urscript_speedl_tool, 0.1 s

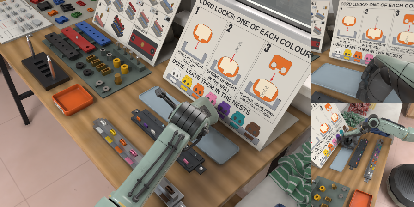R 85 702 653, -30 87 40, 79 0 61, 0, tips 22 43 128, 24 71 131, 8 53 89, -14 49 79. Base. Camera 713, -1 70 72, 100 1 0

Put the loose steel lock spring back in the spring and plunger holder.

speedl(in_tool([-0.014, 0.002, 0.023, 0.00, 0.00, 0.00]), a=5)
rq_move(254)
set_thumb([0.000, 0.000, 0.000])
set_index([0.000, 0.000, 0.000])
set_middle([0.000, 0.000, 0.000])
set_ring([0.000, 0.000, 0.000])
set_base([0.000, 0.000, 0.00])
